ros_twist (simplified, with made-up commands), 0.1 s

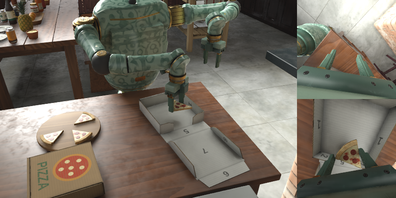R 520 19 88, -2 0 -100, -47 88 1, 69. L 349 313 154, -1 1 -100, 94 34 -1, 60. Base. Camera 1359 -466 718, -78 33 -53, 41 91 -3

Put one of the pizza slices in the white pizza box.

right_twist: {linear: {x: -0.002, y: 0.064, z: -0.013}, angular: {x: 0.00, y: 0.01, z: 0.04}}
right_gripper: {position: 0.069}
left_twist: {linear: {x: 0.000, y: 0.000, z: 0.000}, angular: {x: 0.00, y: 0.00, z: 0.00}}
left_gripper: {position: 0.060}
cmd_vel: {linear: {x: 0.000, y: 0.000}, angular: {z: 0.00}}
